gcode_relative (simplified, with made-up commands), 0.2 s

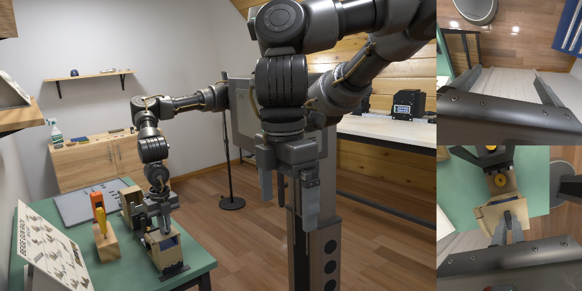R 474 -28 994, 0 -2 -100, -99 -16 0, 11. L 353 513 1282, 0 0 -100, 0 100 0, 110. Base. Camera 616 903 1527, -35 -90 -27, -92 39 -9

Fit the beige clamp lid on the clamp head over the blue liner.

T1 G91 G1 X-0.1 Y0.0 Z-1.5 A0.0 B0.0 C0.0 S0.0
